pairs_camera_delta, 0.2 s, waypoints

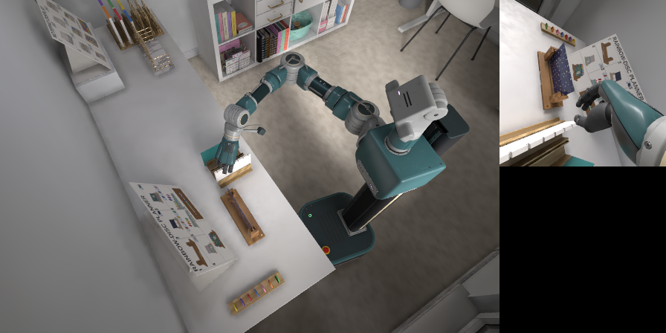R -86 -1 1174, -18 45 88, -18 86 -48, 15, tips 15 32 125, 24 61 126, 6 62 125, -10 40 66, -22 39 60. Base. Camera 1990, -1 -46 -89

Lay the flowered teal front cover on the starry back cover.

position x=-13 y=-41 z=+17 rotation rx=+0.4 ry=-7.0 rz=-12.1 grip=-1 thumb thumb_x=+0 thumb_y=+1 thumb_z=+0 index index_x=+0 index_y=+0 index_z=+0 middle middle_x=+0 middle_y=+0 middle_z=+0 ring ring_x=+0 ring_y=+1 ring_z=-1 little little_x=+0 little_y=+0 little_z=-1 | base forward=+0 left=+0 turn_left=+0.0
